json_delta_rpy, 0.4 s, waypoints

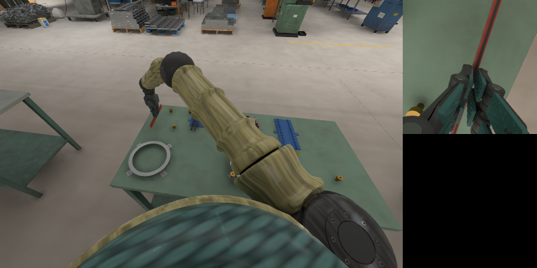R 993 -68 70, 1 0 -100, 54 84 0, 5. Base. Camera 122 -32 777, 60 -27 -76, -41 -91 0

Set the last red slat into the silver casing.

{"arm": {"position": {"x": -53.2, "y": -73.2, "z": 33.0}, "rotation": {"roll": -0.2, "pitch": 0.8, "yaw": 9.0}, "grip": 0.00}, "base": {"forward": 0.2, "left": 0.0, "turn_left": 0.0}}
